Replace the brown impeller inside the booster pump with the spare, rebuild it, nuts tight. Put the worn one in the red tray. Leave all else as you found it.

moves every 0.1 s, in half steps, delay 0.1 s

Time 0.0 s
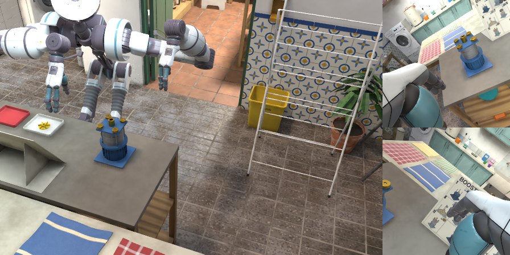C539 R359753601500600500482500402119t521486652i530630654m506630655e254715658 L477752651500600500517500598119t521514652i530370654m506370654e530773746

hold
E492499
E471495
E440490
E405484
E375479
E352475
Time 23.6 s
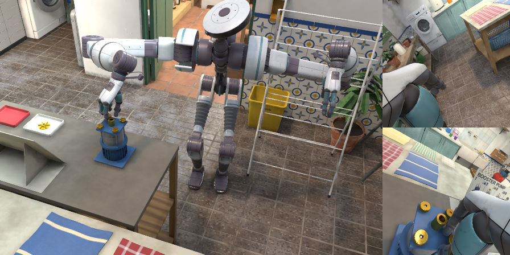C539 R418764589500600500434500424009t521537653i523579655m508554593e378739706 L664752608500600500518500598119t521514652i530370654m506370654e718772703

R461498503
R476500528500496500500i500502501
R492502531500488500500
R499504521500476500500t492505499
R498504508500460500500t495506499
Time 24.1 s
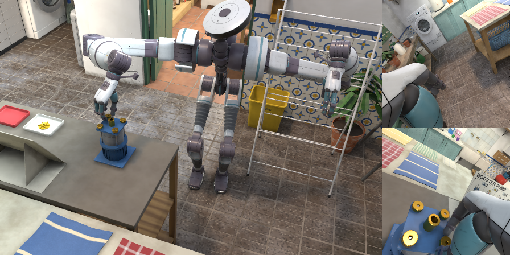C539 R414764590500600500438500421013t523534654i524579655m508554593e378739709 L664752608500600500518500598119t521514652i530370654m506370654e719773703

R500502500498460499500t496505499
R500500500498476499500i499500500
Rt499505499
Rt500505499
Rt501505499i500498499
Rt502506499i500495499
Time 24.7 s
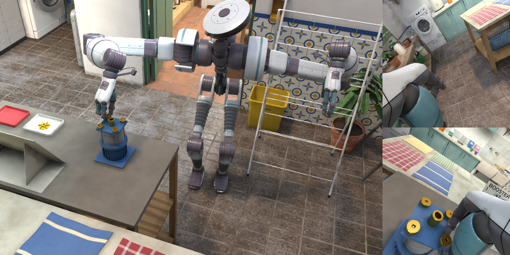C539 R414764591500600500456500410012t519536654i523580655m508554593e378741715 L664752608500600500518500598119t521514652i530370654m506370654e719773703

Rt503510498i501491498m500500498
Rt503515496i502486496m500499496
Rt502517496i502485496
Rm500500496
R500500500m500500496
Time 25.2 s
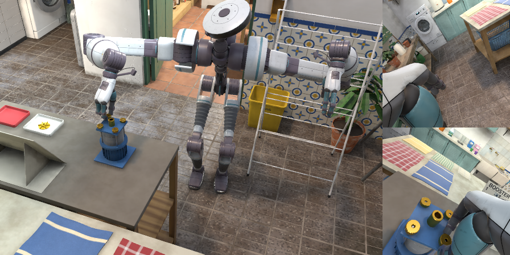C539 R413764591500600500456500410010t520536653i523578655m508554590e378741715 L664752608500600500518500598119t521514652i530370654m506370654e719773702

R500498500m500500496
R500496500m500500496
R500494500
Rm500500496
hold
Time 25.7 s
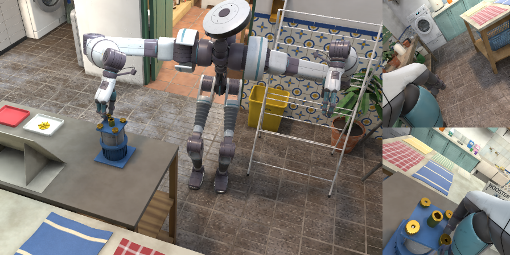C539 R413763591500600500456500410009t520537654i523579655m509554584e378741715 L664752608500600500518500598119t521514652i530370654m506370654e719773702

Rm500500496
Rt501511497i502489497m500501497
Rt500507498i501493498
R500496500m500501499
R500490500
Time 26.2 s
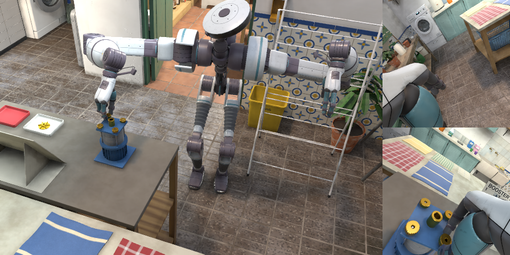C539 R413763591500600500456500410010t520536654i523579655m509555579e378741715 L664752608500600500518500598119t521514652i530370654m506370654e719773702

R501478498
R505462498500498500500
R523454493500496500500
R550456484502492501500e505476458
R578472475502490501500
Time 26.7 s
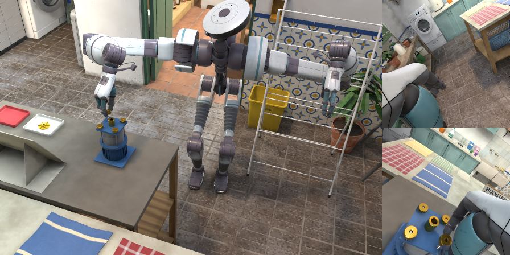C539 R415756590500600499457500410011t519536653i523579655m509555579e378739713 L664752608501600500518500598119t521514652i530370654m506370654e719773702

R600490468500488500500
R609514466500488500500
R608532465500490500500
R602548467500490500500t501509498i502491498e516492428
R594564469501490498500t501511497i502489497
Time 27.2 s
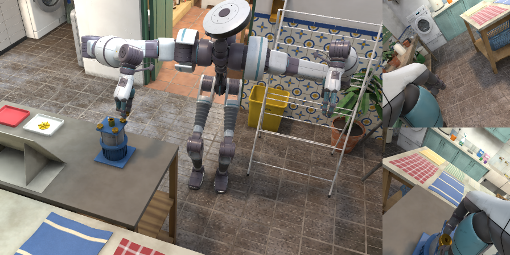C539 R438756583499600500466500406011t519536653i523579655m509555579e380735695 L664752608501600500518500598119t521514652i530370654m506370654e719772702

R585576474501492498500t501512497i502488497
R575592478499492497500t501514496i502487496
R560600482498494499500t501512497i501488497e508526464
R549608486498494499500t501513497i501487496e507530472
R536610489498494499500t502514497i502485496e506536478
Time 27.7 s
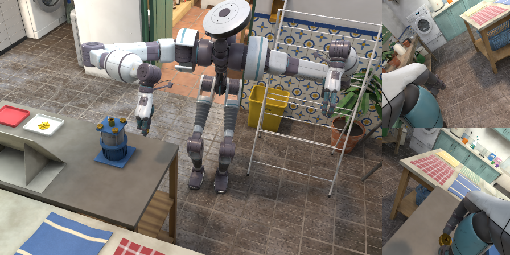C539 R459776576500600500472500404010t519537653i524579655m509555579e384738681 L664752608501600500518500598119t521514652i530370654m506370654e719772703

R528612493t502515496e502540487
R515604496500496500500e502536492
R507590499e502532496
R503568499e500528500
R500548500e499520502
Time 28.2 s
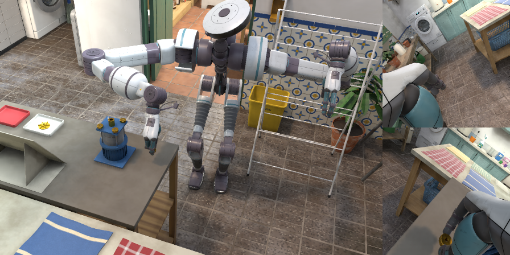C539 R465802574499600501476500403010t519537653i524579655m509555579e385747677 L664752608500600500518500598119t521514652i530370654m506370654e719772703

R500530500e499512502
Rt502510498i501489497e499504502
Rt501507499i500492498
Ri501492498
hold
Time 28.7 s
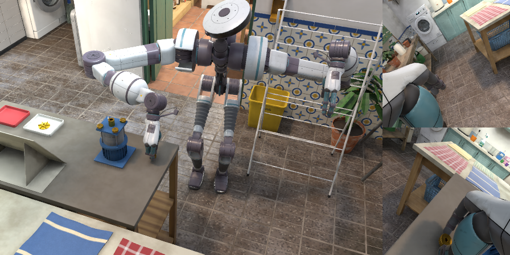C539 R465809574500600500476500403010t519537653i523579655m509555579e385750677 L664752608500600500518500598119t521514652i530370654m506370654e719772703

Rm500500501
R499504502
R498508504
R499512506
R498512504
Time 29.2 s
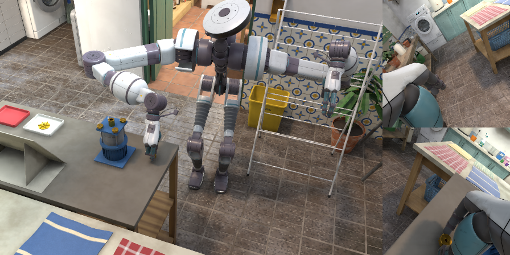C539 R465810575499600500476500403011t519536654i524579655m509555580e385750677 L664752608500600500518500598119t521514652i530370654m506370654e719772703

R500512500
R500500500t502509498
Rt502511497i501491498
Rm500500499
hold
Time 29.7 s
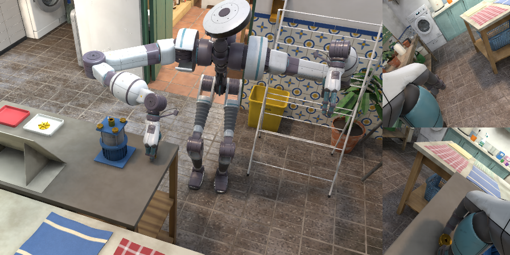C539 R465811575500600500476500403010t519536654i524579655m509555580e385751678 L664752608500600500518500598119t521514652i530370654m506370654e719772703

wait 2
R498500499t501508498i501491498
R498498499t500503499i500496499
Rt500499500i500501500
R500500500
Ri500501500
Rt500499500i500501500
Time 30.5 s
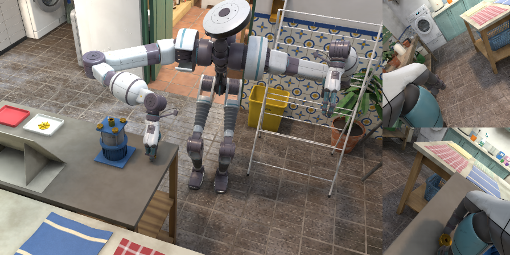C539 R465810575499600500476500403013t519535653i524581656m509555579e385750678 L664752608500600500518500598119t521514652i530370654m506370654e719772703

Rt500498500i500502500
Rt501494500i499506500m500499503
Rt502493500i499508499m500500507
Ri499505499m500498509
Rt501498500m500499509
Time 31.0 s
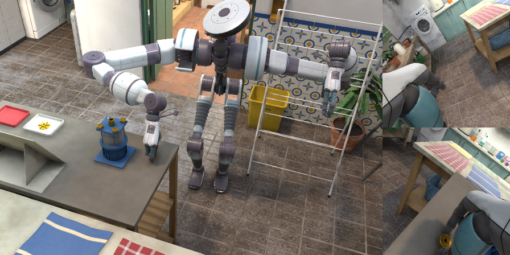C539 R465811575499600500476500403020t520530653i523586655m509555582e385751678 L664752608500600500518500598119t521514652i530370654m506370654e719772703

R500490500m500500507
R498468499500502500500m500500503
R493440497500506500500m500501502
R477414492500512500500m500500502
R460400486500518500500e498462504
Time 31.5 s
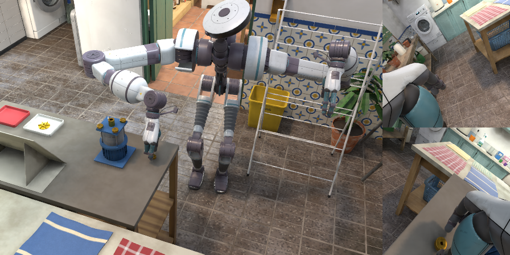C539 R464805575500600500474500403023t521528653i522588655m509554591e385749678 L664752608500600500518500598119t521514652i530370654m506370654e719772703

R444396482500522500500e499456506
R439398480500522500500e500462504
R433400477500522500500e501468503
R432404476500522500500e503468499
R430402475500522500500e504466497
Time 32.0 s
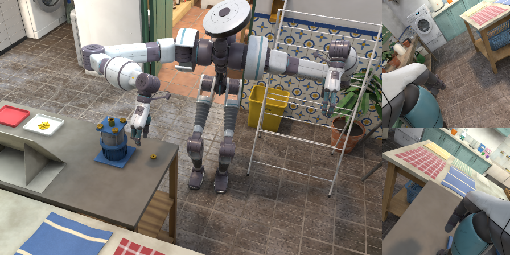C539 R451780571500600500458500409023t521528653i522588655m509554593e384740680 L664752608500600500518500598119t521514652i530370654m506370654e719772703

R430408475501522503500e507468494
R430416475501524503500
R435432478501524503500
R446456483499522502500
R462480486499518502500
